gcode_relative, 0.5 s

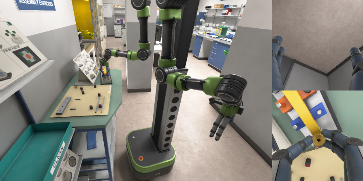R 375 -442 99, 0 0 -100, -89 45 0, 15, tips 0 -16 144, 12 15 146, -12 16 145. L -59 576 210, -4 6 -100, -95 -33 2, 126, tips 0 75 145, 12 -74 147, -12 -74 147. Base. Camera 447 871 649, -26 -82 -51, -96 29 2

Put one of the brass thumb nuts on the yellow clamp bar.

T1 G91 G1 X-0.3 Y0.9 Z-0.1 A0.1 B0.1 C23.7 S20.6
T1 M100 (thumb) 0.0 -17.5 6.1
T1 M100 (index) 0.0 16.4 6.0
T1 M100 (middle) 0.0 9.7 3.0
T2 G91 G1 X0.0 Y0.4 Z-0.2
